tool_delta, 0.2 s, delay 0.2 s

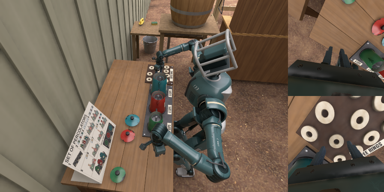R 144 1052 1315, 0 100 0, 60 0 80, 69. L 69 881 426, -1 100 0, -25 0 97, 24. Base. Camera 1103, 0 72 69, 100 0 0

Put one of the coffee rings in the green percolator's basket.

R501500510500500501500 L500500500500500500501 B500500500
